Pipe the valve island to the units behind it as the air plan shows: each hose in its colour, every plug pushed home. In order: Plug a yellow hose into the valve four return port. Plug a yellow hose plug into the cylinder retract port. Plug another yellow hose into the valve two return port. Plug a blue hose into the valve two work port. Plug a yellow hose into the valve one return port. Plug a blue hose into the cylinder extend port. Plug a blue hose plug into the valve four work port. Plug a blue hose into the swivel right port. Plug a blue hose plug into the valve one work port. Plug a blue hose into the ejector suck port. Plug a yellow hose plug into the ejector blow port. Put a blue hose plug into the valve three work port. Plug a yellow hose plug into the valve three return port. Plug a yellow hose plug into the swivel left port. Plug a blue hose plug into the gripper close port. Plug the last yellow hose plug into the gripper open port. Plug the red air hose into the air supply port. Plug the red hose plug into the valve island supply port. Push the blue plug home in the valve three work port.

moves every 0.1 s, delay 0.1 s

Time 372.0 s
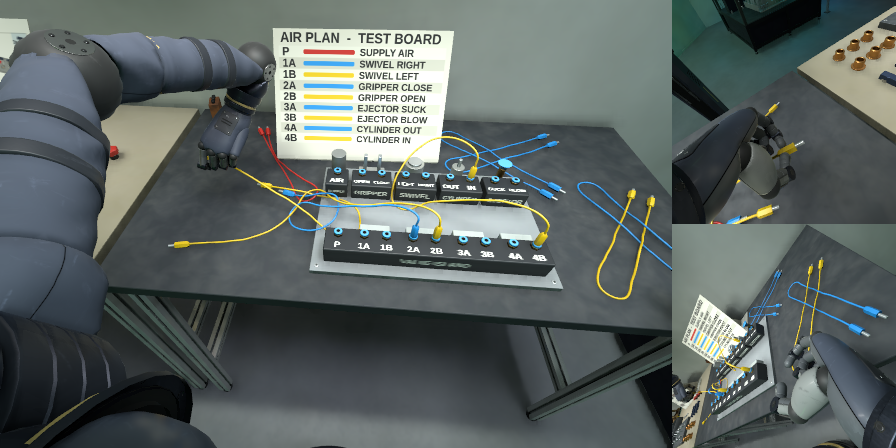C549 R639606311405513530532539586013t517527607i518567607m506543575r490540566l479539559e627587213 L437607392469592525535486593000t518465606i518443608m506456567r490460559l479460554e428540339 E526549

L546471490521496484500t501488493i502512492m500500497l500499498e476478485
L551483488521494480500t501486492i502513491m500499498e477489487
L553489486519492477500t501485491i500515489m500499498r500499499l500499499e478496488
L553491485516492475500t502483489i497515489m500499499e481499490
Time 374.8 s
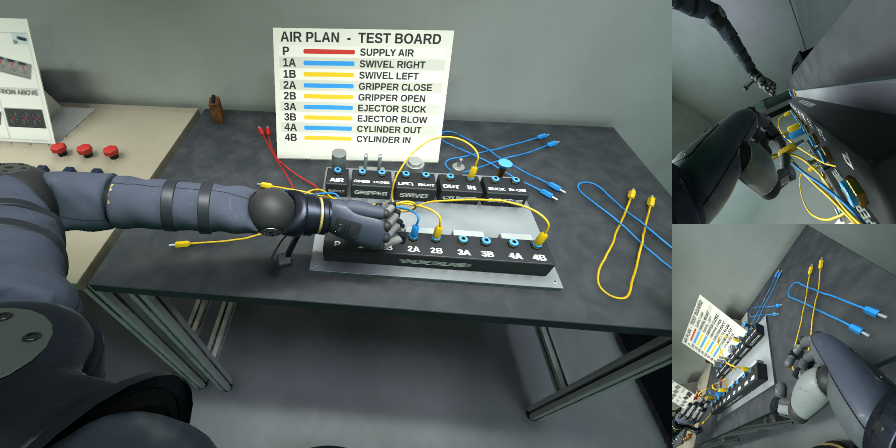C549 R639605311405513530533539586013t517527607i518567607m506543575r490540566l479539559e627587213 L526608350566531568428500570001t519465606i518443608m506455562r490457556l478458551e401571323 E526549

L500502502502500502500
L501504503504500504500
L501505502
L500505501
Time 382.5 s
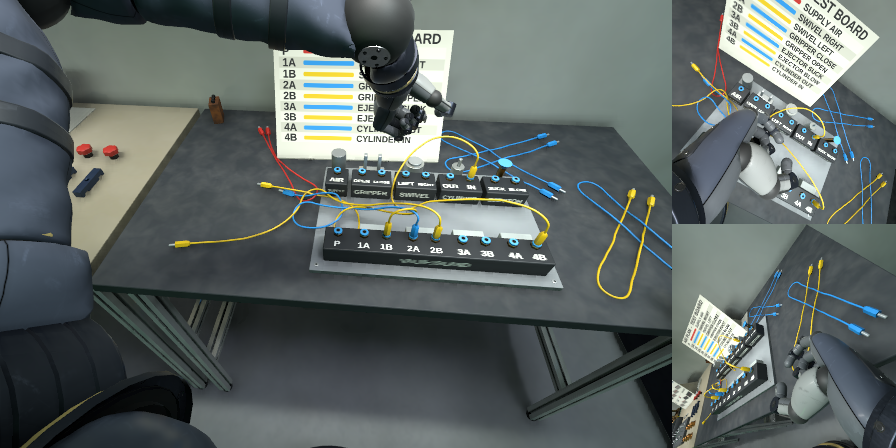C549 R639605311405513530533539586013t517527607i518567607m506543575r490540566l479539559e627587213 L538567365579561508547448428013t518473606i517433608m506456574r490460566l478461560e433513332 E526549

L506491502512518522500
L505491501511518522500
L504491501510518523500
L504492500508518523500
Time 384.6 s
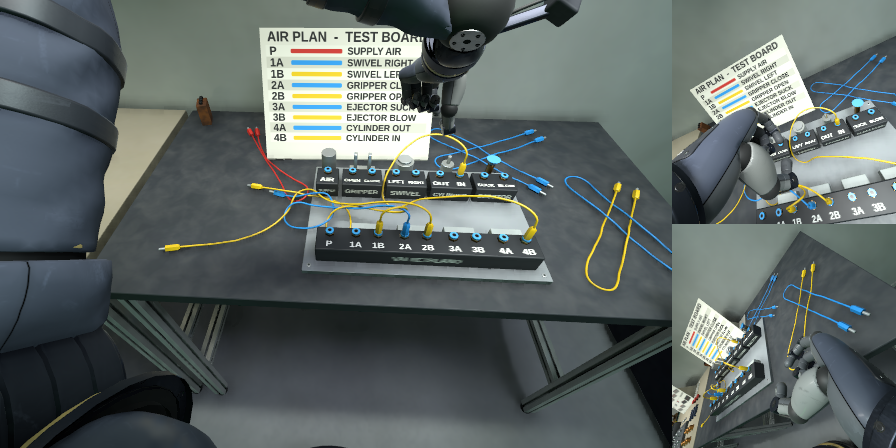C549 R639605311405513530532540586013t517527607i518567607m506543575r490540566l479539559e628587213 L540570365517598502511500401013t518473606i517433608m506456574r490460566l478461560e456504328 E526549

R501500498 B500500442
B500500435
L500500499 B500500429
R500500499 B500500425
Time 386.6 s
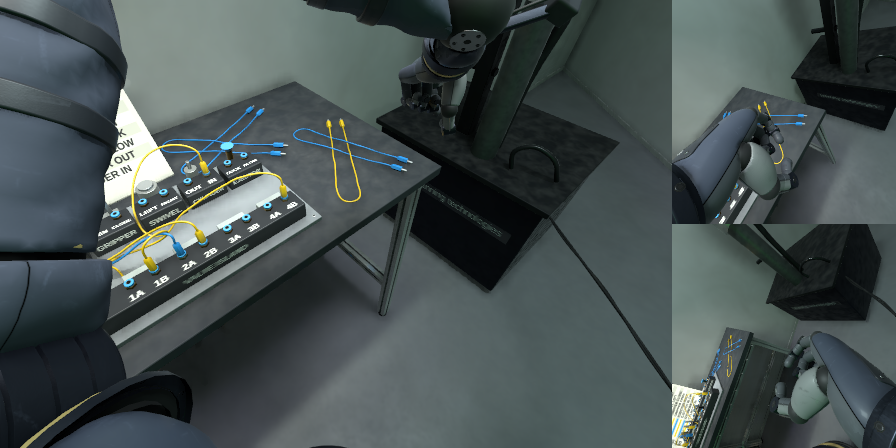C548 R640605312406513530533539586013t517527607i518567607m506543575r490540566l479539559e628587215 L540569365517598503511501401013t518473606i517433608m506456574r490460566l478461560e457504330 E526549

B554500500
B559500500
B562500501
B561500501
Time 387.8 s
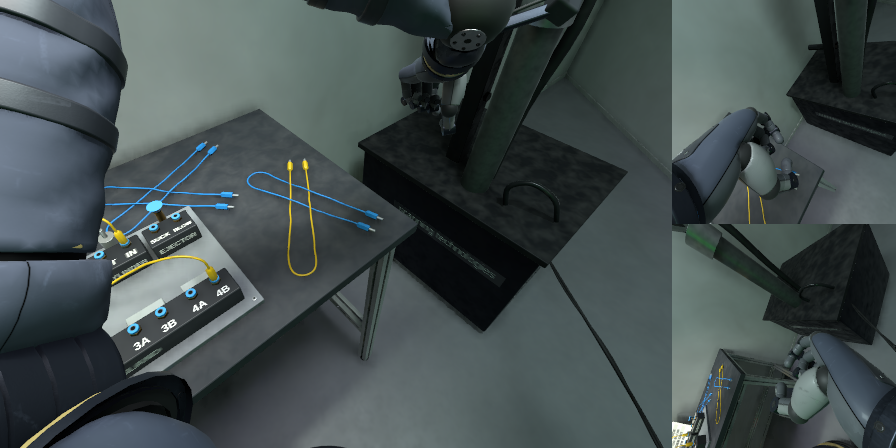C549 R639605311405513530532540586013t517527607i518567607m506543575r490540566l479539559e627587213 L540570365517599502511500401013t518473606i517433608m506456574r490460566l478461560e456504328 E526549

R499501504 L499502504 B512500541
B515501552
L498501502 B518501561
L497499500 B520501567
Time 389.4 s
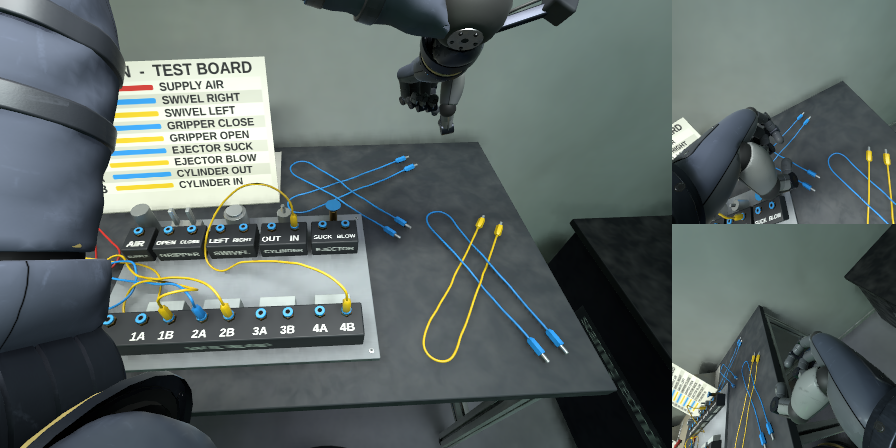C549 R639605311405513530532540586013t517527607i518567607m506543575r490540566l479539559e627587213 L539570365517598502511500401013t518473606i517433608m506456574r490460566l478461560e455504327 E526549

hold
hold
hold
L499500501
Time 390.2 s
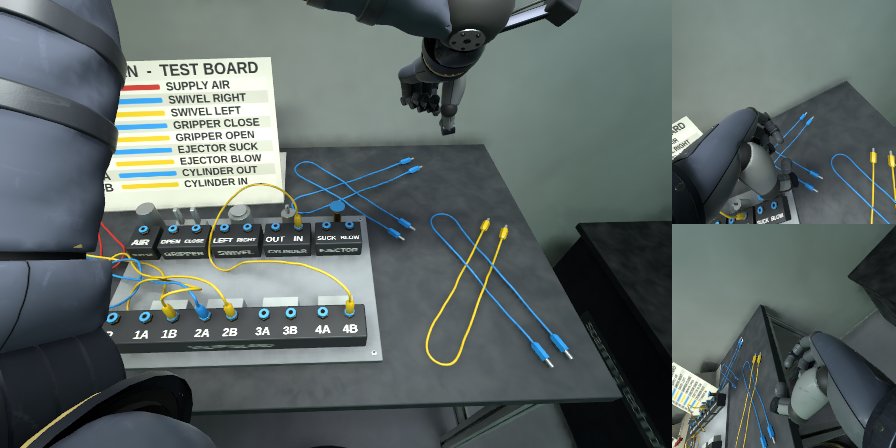C549 R639605311405513530533539586013t517527607i518567607m506543575r490540566l479539559e627587213 L540570365517599502511500401013t518473606i517433608m506456574r490460566l478461560e456504328 E526549

R484499494499495497500 L495503500500509500500
R474497490499493495500 L492515500500514499500
R465495486499491494500 L489530500500518499500
R457492482499489493500r500500501 L486545501500522499500
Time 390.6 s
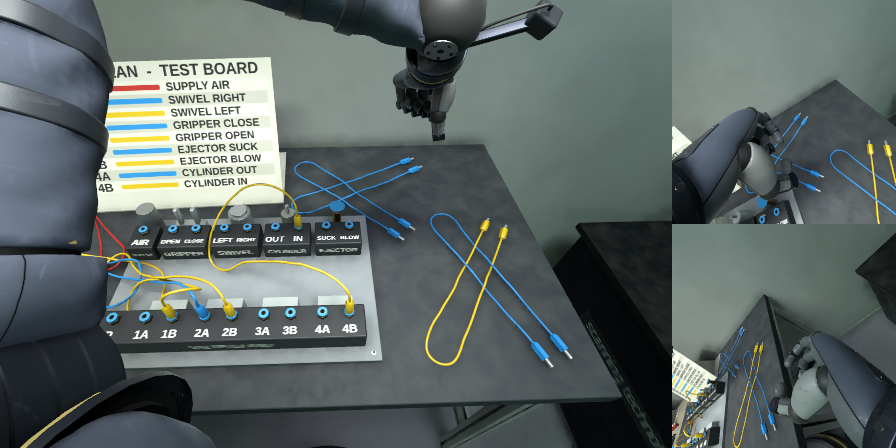C549 R631605308404518522528539588013t517527607i518567607m506543575r490540566l479539559e628586209 L538574365518598499495500400013t518473606i517433608m506456574r490460566l478461560e451506330 E526549

R450490479499488492500 L485554501500525499500
R446489478499487492500 L485559500499526499500e470543516
R444489477499487492500 L485559500499526498500e472545513
R444489477500487491500 L486555500499523498500e478540509
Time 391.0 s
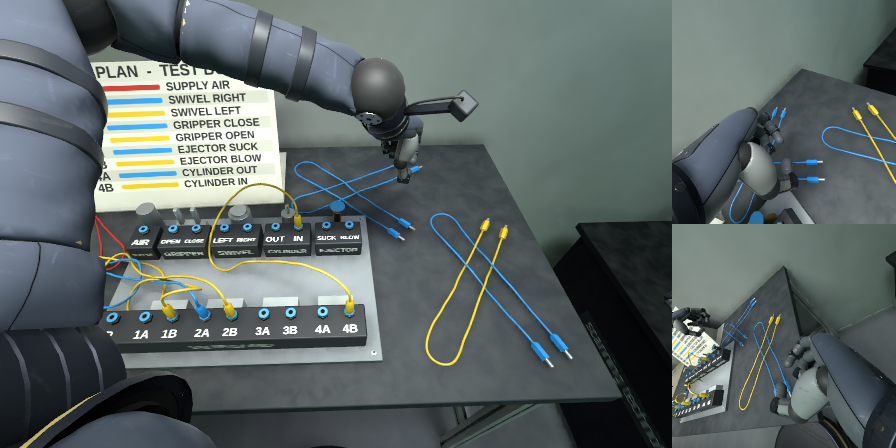C549 R610601298405530505516538591013t517527607i518567607m506543575r490540566l479539559e629581198 L532597365517598492459500409013t518473606i517433608m506456574r490460566l478461560e439520336 E526549

R444488477500487491500 L488549500500520499500e483539507
R445488477500486492500 L491540501500516499500e489532505
R447490478500487492500 L493532501500512499500
R451494480501488492500 L495522500500508499500
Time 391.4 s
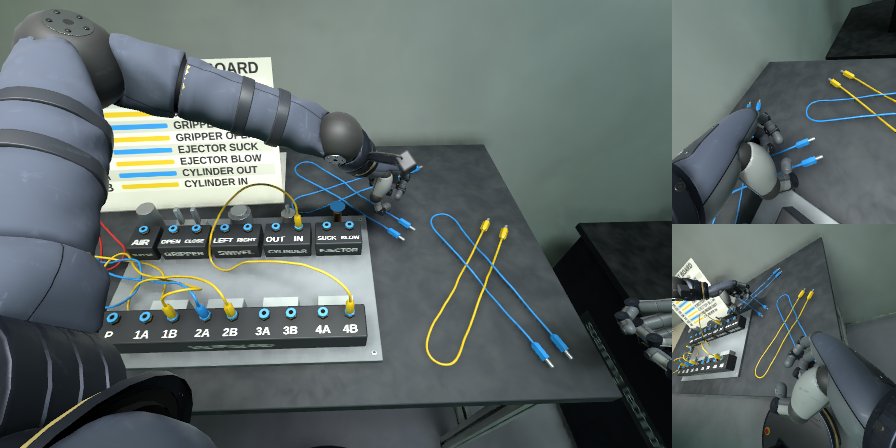C549 R586597287410542486503536593013t517527607i518567607m506543575r490540566l479539559e630573191 L527617365516598487436500424013t518473606i517433608m506456574r490460566l478461560e431536339 E526549

R457498482501490493500 L496515500500504500500
R465503485501492495500 L498507500
R473507489501494497500 L500502500
R482508492501496498500
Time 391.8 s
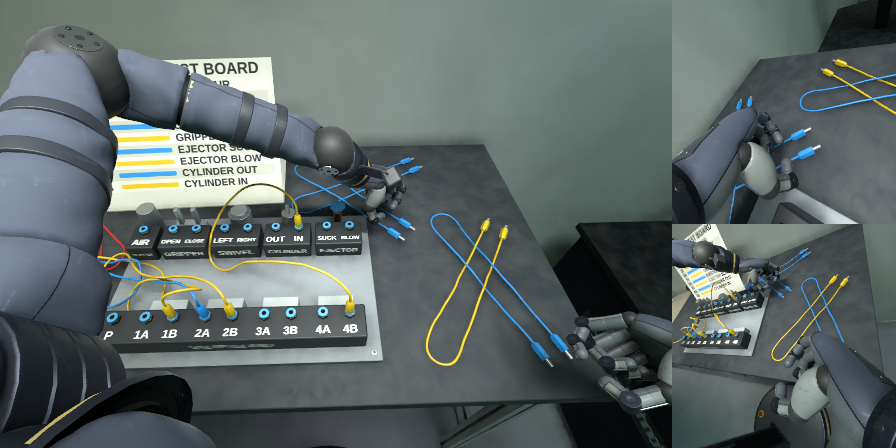C549 R569597280417551475494535593013t517527607i518567607m506543575r490540566l479539559e630572191 L526622365515598486431500427013t518473606i517433608m506456574r490460566l478461560e431540340 E526549

R488506495
R494503497500499499500
hold
hold
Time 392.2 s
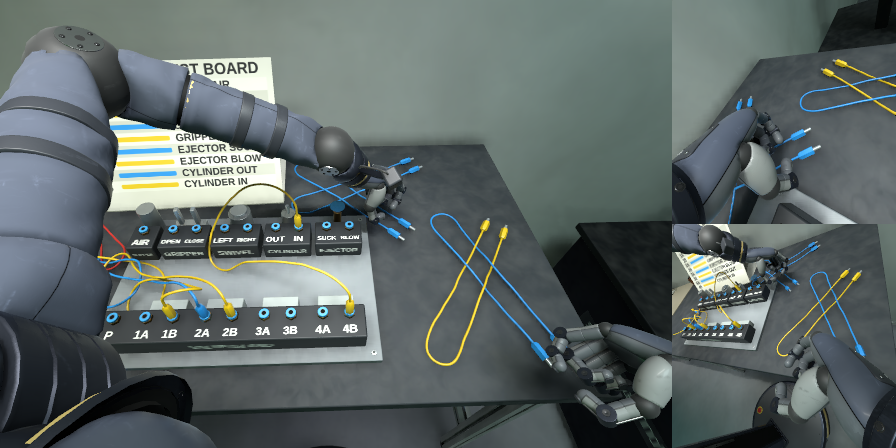C549 R564600278419552473491535593013t517527607i518567607m506543575r490540566l479539559e630573191 L526623365515598486431500427013t518473606i517433608m506456574r490460566l478461560e431540340 E526549

hold
L501505499
L501511498499501500500
L501514499
L501514499500500499500
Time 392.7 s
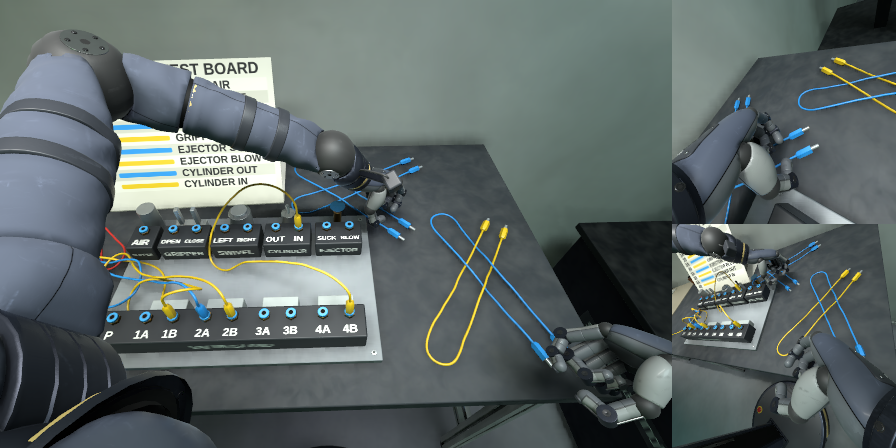C549 R564600278419552473491535593013t517527607i518567607m506543575r490540566l479539559e630573191 L526625365515598485431500428013t518473606i517433608m506456574r490460566l478461560e431541340 E526549

L501514498
L501513499
L501511500
L500510500
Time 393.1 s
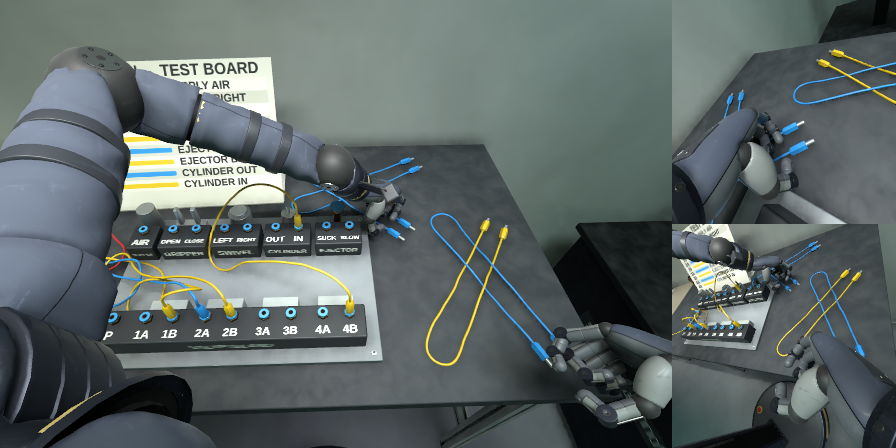C549 R564599278419552473491535593013t517527607i518567607m506543575r490540566l479539559e630573191 L527631364516598485431500428013t518473606i517433608m506456574r490460566l478461560e432546341 E526549

L501508498
L503506497
L504503496
L505501495
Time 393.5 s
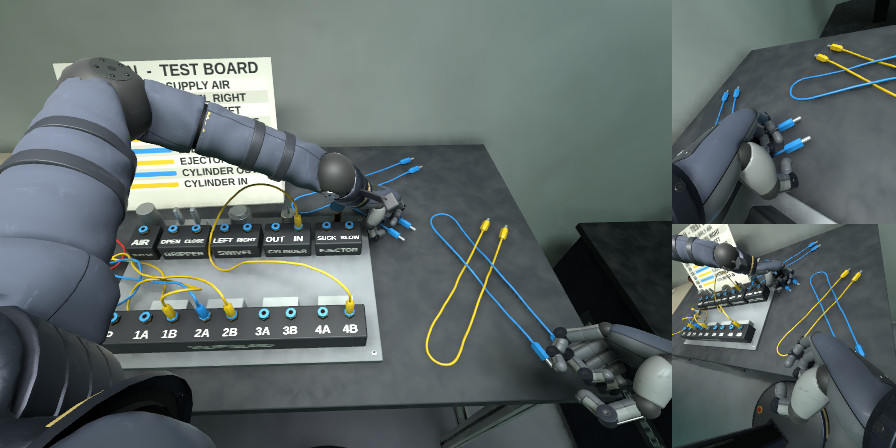C549 R564600278419552473491535593013t517527607i518567607m506543575r490540566l479539559e630573191 L527634364516598485431500428013t518473606i517433608m506456574r490460566l478461560e433548341 E526549

L505501495i500500499
L503502497
hold
L500501499
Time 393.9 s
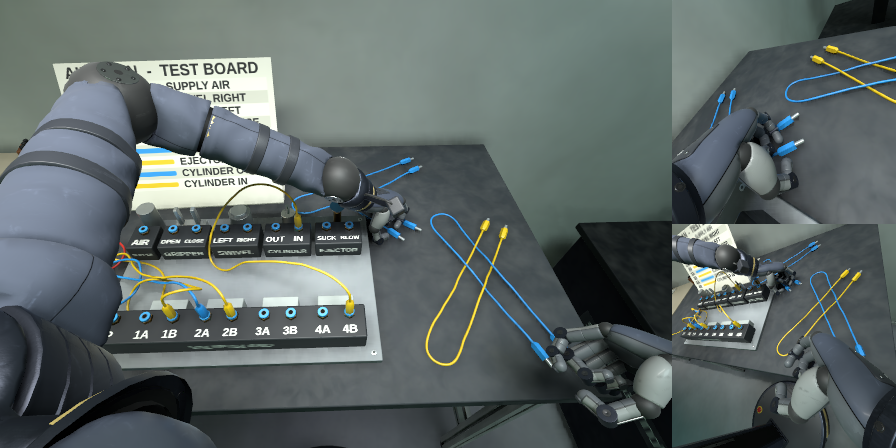C549 R564600278419552473491535593013t517527607i518567607m506543575r490540566l479539559e630573191 L529635362516598486431500428013t518473606i517433607m506456574r490460566l478461560e434550341 E526549

hold
hold
hold
Li500500501
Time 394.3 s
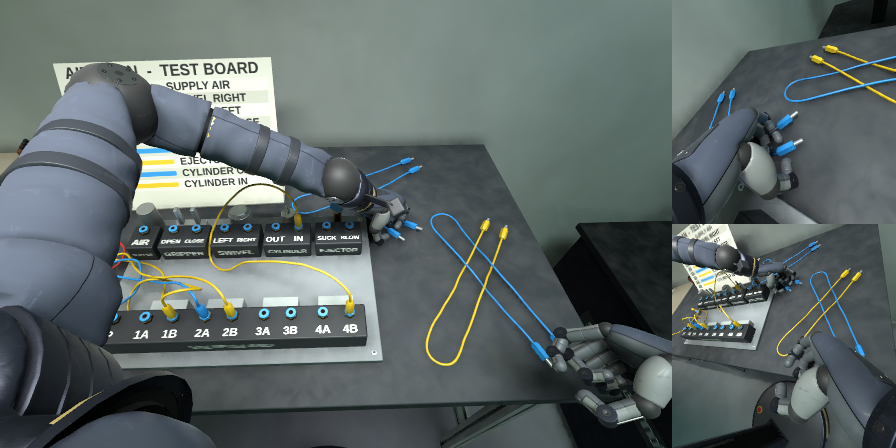C549 R564600278419552473491535593013t517527607i518567607m506543575r490540566l479539559e630573191 L529635362516598486431500428013t518473606i517433607m506456574r490460566l478461560e434550341 E526549

hold
Lt500496500i501504500
Lt500495500i501505500
Li501505500
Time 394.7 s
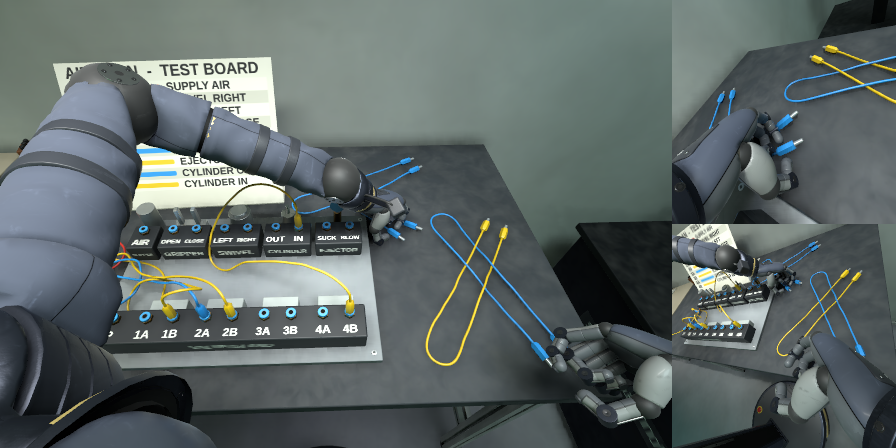C549 R564600278419552473491535593013t517527607i518567607m506543575r490540566l479539559e630573191 L529635362516598486431500428012t518472606i517434608m506456574r490460566l478461560e434550341 E526549

Li500505500
Li500505500
Lt500499500i500505500
Lt500497500i500501500
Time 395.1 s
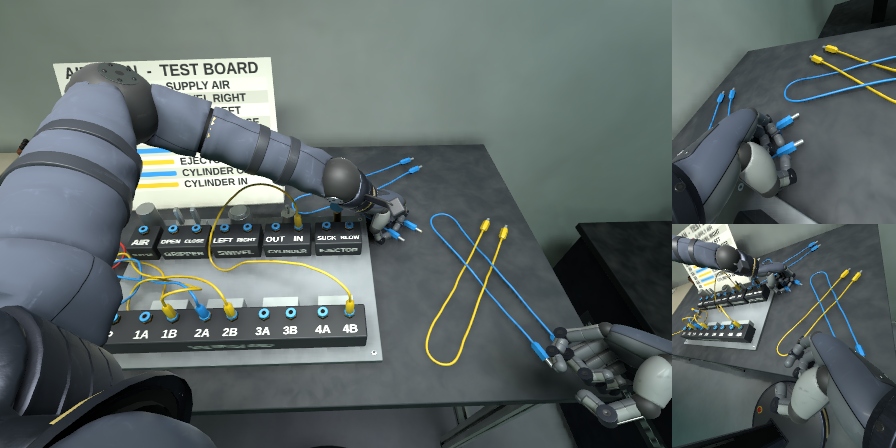C549 R564600278419552473491535593013t517527607i518567607m506543575r490540566l479539559e630573191 L529635362516598485431500428004t518468606i518440608m506456574r490460566l478461560e434550341 E526549

L500501500t500495498i501505497m500500499r500500499l501500499
Lt501489494i502511493m500500497r500500497l501500497
Lt502484490i504516489
L500500500t502485491m500500497r500500497l501500497
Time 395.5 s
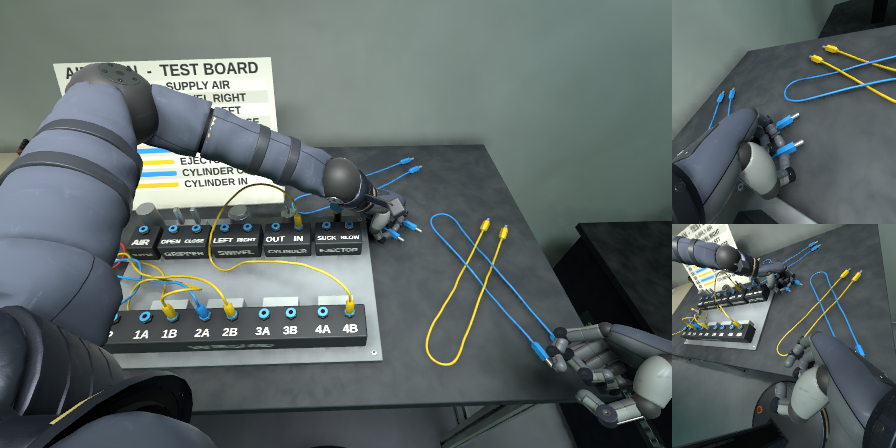C549 R564600278419552473491535593013t517527607i518567607m506543575r490540566l479539559e630573191 L529635362516598485431500428001t518466606i518442607m506456573r490460565l479461559e434550341 E526549

L500498500t502484491i503516491m500500497r500500497l501500497
L500496500m500500497
L500493500m500500497r500500497l500500498
L500490500t502484491i503516490m500500497r500499497l500500498
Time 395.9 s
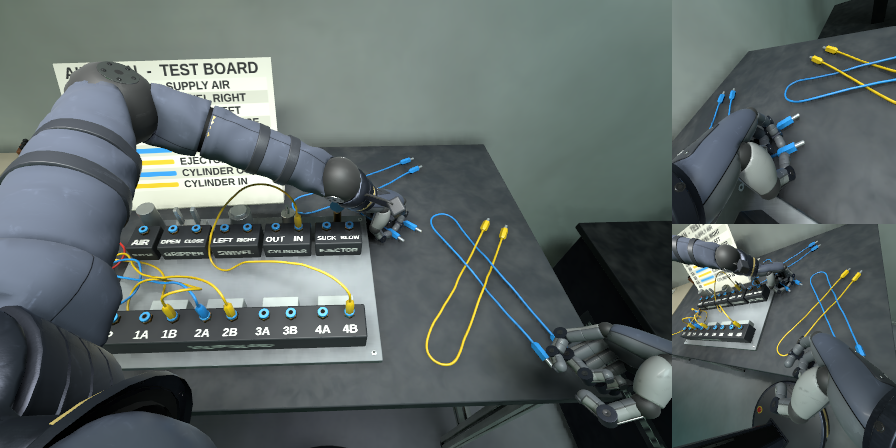C549 R564600278419552473491535593013t517527607i518567607m506543575r490540566l479539559e630573191 L529634362516598485431500428000t518465605i519443607m507456569r490460561l479461555e434549341 E526549

L500486500
L500480500m500500497r500499498l500499498e500484499
L501470499498499500500
R500500500 L503461497495498498500
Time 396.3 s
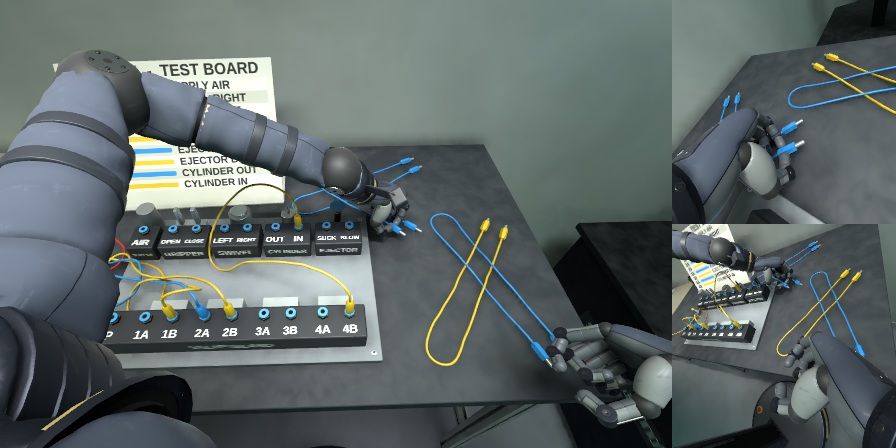C549 R564600278419552473491535593013t517527607i518567607m506543575r490540566l479539559e630573191 L529629362516598485431500427000t518465606i519443608m507456566r490459558l479461553e433545341 E526549

L506454491488493495500m500499498r499499499l500499499
L509451486481488492500
L510455484477486491500
L509462484475485490500r500499499l500499499
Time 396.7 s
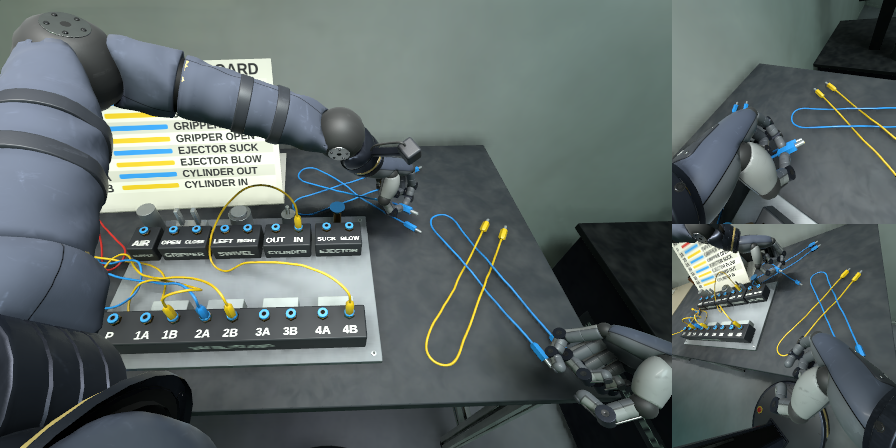C549 R564600278419552473491535593013t517527607i518567607m506543575r490540566l479539559e630574191 L532610358525593472439492421000t518465606i519443608m507455563r490459557l478459552e430536339 E526549

L508470485474484490500
L506476486474483490500
L504482487474484491500e491503497
L502485489474484492500
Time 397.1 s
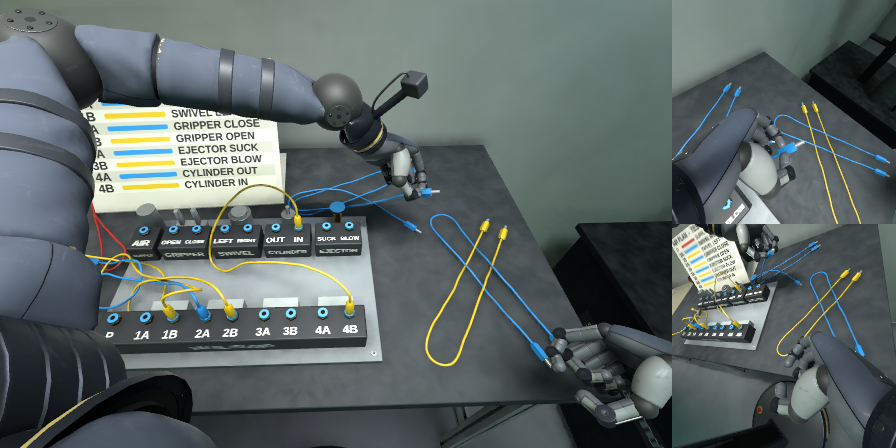C549 R564600278419552473491535593013t517527607i518567607m506543575r490540566l479539559e630574191 L536595350547572449456469416000t518465606i519443608m507455563r490458556l478458551e425536337 E526549

L500487492474484493500
L498488493474484493500
L497488494473484494500
L495488496473485494500
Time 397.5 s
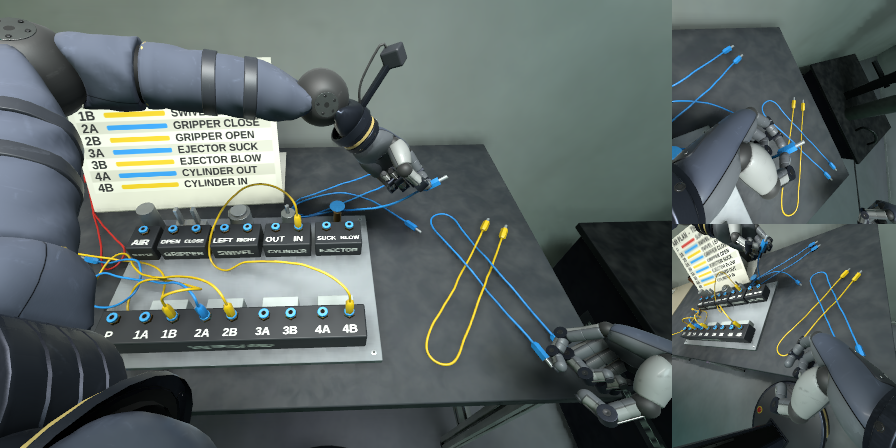C549 R564599278419552473491535593013t517527607i518567607m506543575r490540566l479539559e630573191 L537588346567544440471442424000t518465605i518443608m507455563r490458556l478458551e420538336 E526549

L494489498473485494500
L492490499472486493500
L490491500472486494500
L488492502472486495500
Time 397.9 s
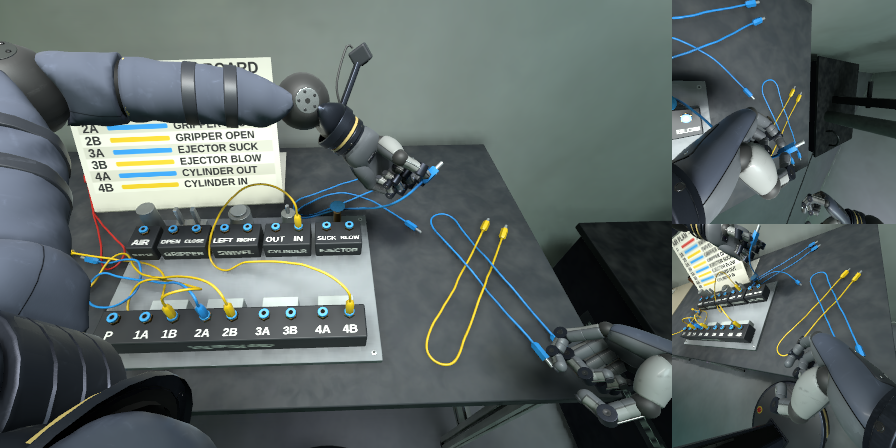C549 R564599278419552473491535593013t517527607i518567607m506543575r490540566l479539559e630573191 L535582345583512446479417448000t518465606i518443608m507455563r490458556l478458551e414542334 E526549

L487492503473486495500e484505491
Re501497500 L485492504473485494500e481506489
L483493504473485493500
L481495505473486493500t502482490i504518489r500499500
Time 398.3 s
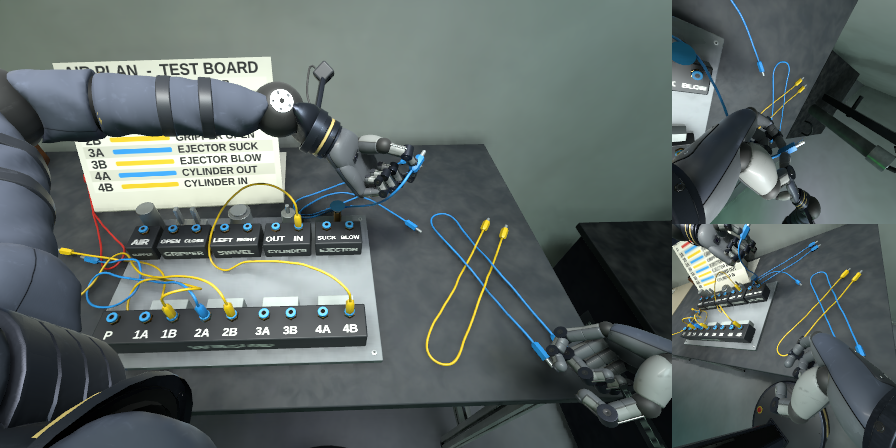C549 R564599278419552473491535593013t517527607i518567607m506543575r490540566l479539559e630573191 L530577347593487466479404481000t518465606i518443608m507455563r490458556l478458551e406546329 E526549

L481497506473487496500
L481498506472489500500
L481498505471489503500
L479498505471489506500
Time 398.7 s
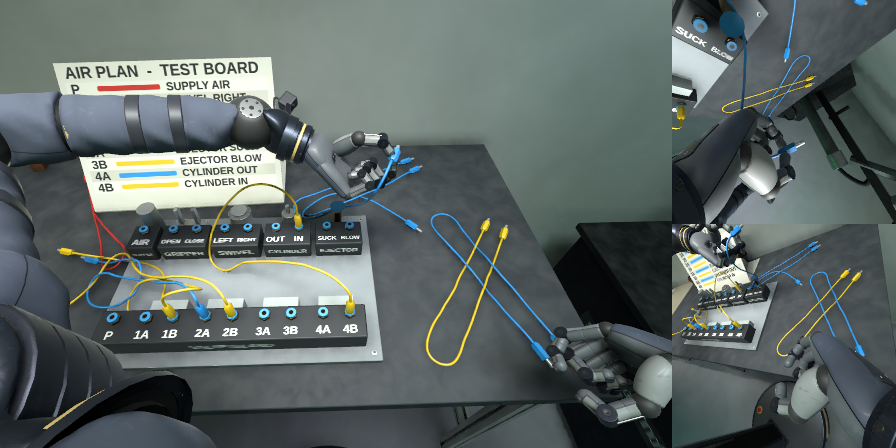C549 R564599278419552473491535593013t517527607i518567607m506543575r490540566l479539559e630573191 L522575351596473494474405517000t518465606i518444609m507455563r490457556l478458551e398549324 E526549

L477500505471489506500i504519487
L475501506472488504500
L473503506472487502500
L472503505472486502500
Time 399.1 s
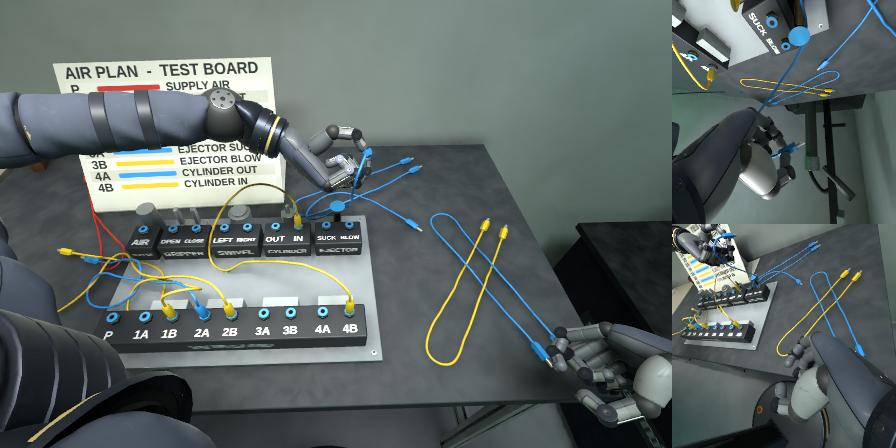C549 R564599278419552473491535593013t517527607i518567607m506543575r490540566l479539559e630573191 L512575354596483521475418551000t518465606i519444609m507455563r490457556l478458551e392548318 E526549

L472505503472486502500
L471505502472486501500
L469506502472485501500
L468507501472485501500
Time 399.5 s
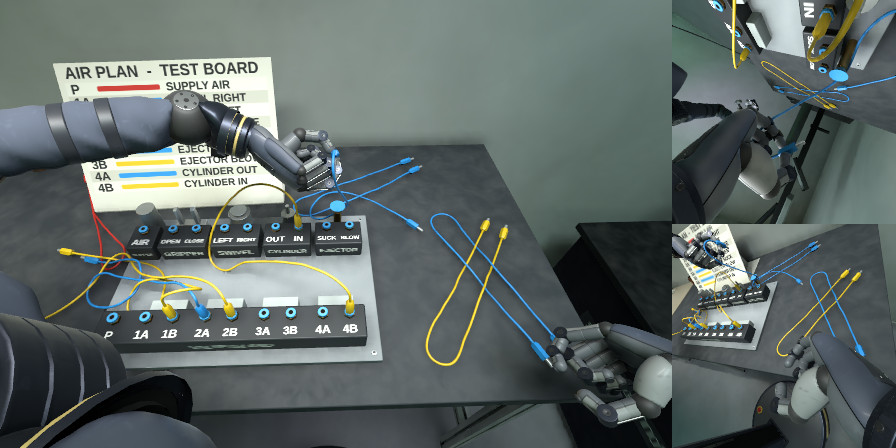C549 R564599278419552473491535593013t517527607i518567607m506543575r490540566l479539559e630573191 L500578357590500544463444574000t518465606i519444609m507455563r490457556l478458551e384550308 E526549

L468507499472485501500
L468508498472484501500
L467514497473484501500
L468521497474486500500e489511473
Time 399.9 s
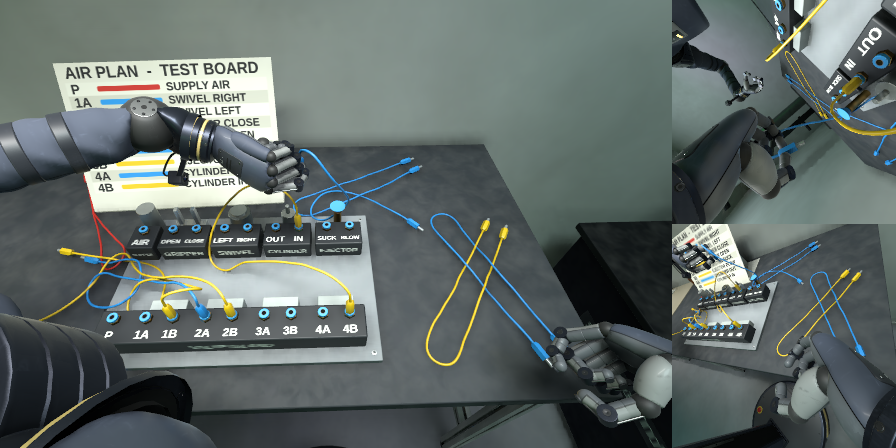C549 R564599278419552473491535593013t517527607i518567607m506543575r490540566l479539559e630573191 L485582357577523559445477580000t518465606i519444609m507455563r490457556l478458551e377553297 E526549

L476533498481490500500
L486541499489495500500
L494541500495498500500
L499534500
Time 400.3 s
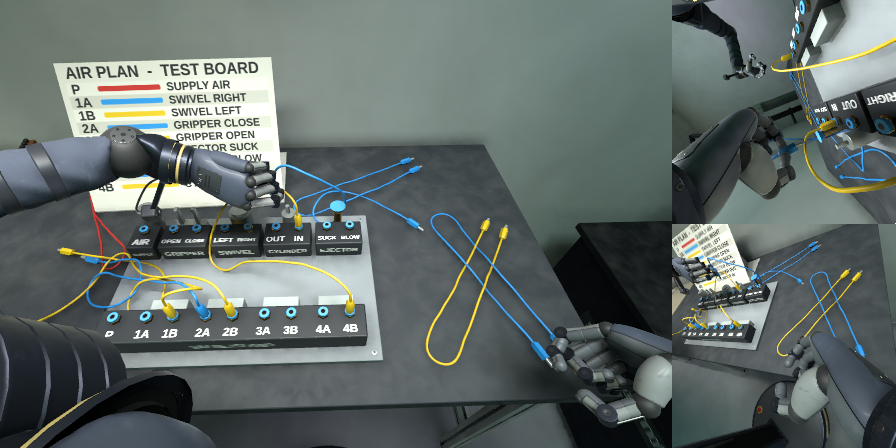C549 R564599278419552473491535593013t517527607i518567607m506543575r490540566l479539559e630573191 L474596356568541561433499574000t518465606i519444609m507455563r490457556l478458551e375556290 E526549

L500524500
L500516499
L500509499
L500503500
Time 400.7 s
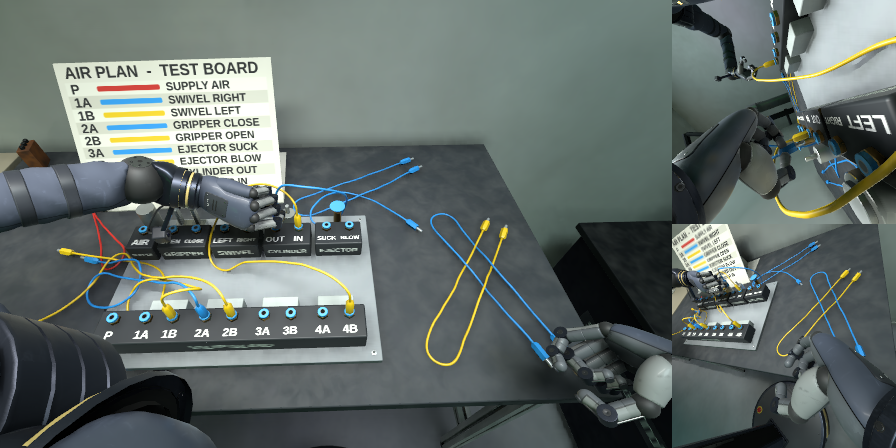C549 R564599278419552473491535593013t517527607i518567607m506543575r490540566l479539559e630573191 L474607356568541561433500574000t518465606i519444609m507455563r490457556l478458551e376555293 E526549

hold
hold
L500500499502495499500e497499495
L500501499503490498500
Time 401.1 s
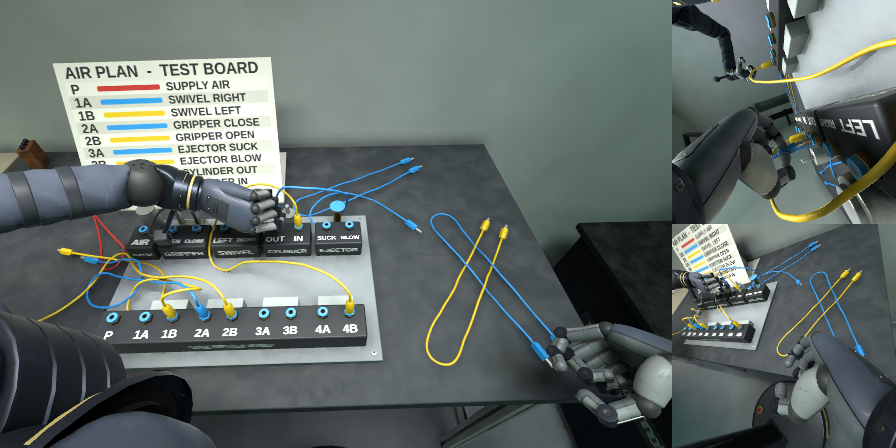C549 R564599278419552473491535593013t517527607i518567607m506543575r490540566l479539559e630573191 L474608356567541562432500574000t518465606i519444609m507455563r490457556l478458551e376555294 E526549

L500502498504488497500
L500502499504489498500e496501491
L499503499502493499500
L499505499
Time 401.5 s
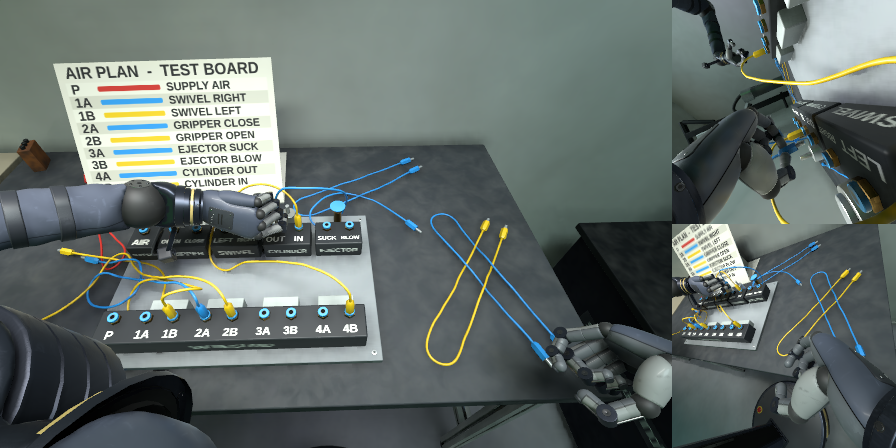C549 R564599278419552473491535593013t517527607i518567607m506543575r490540566l479539559e630573191 L474609356557535574421498562000t518465606i519444609m507455563r490457556l478458551e374556290 E526549

L499506500e501498504
L499505499
L499504498
L499503496
